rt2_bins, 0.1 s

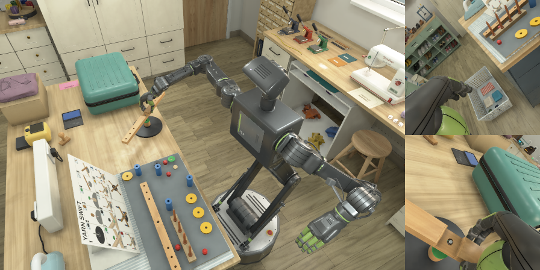R 348 -585 98, 1 3 -100, 58 -82 -2, 27, tips 15 25 124, 24 68 125, 6 68 125, -10 43 56, -22 42 51. L 200 473 206, 0 1 -100, -98 17 0, 96, tips 15 12 123, 21 -106 124, 4 -106 125, -13 -107 122, -28 -104 102. Base. Camera 752 596 1150, -38 -58 -72, -83 55 0

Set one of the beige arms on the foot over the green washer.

0 128 128 126 128 128 128 222 128 128 128 128 128 128 128 128 128 128 128 128 128 128 128 128 128 128 128 128 128 0 128 128 128 128 128 128 128 128 128 128 128 128 128 128 128 128 128 128
